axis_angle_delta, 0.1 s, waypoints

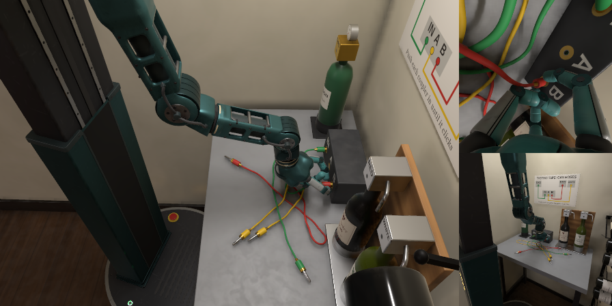R 490 145 802, 71 21 -67, 65 19 74, 32, tips 0 29 104, 20 12 148, -18 10 146. Base. Camera 458 -484 1636, -23 61 -76, 95 33 -3

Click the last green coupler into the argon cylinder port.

position: 0.0 0.0 0.0; gripper: 4.2; thumb: 0.0 0.1 0.2; index: 0.4 0.2 0.3; middle: -0.8 0.4 0.3
base: 0.0 0.0 0.0
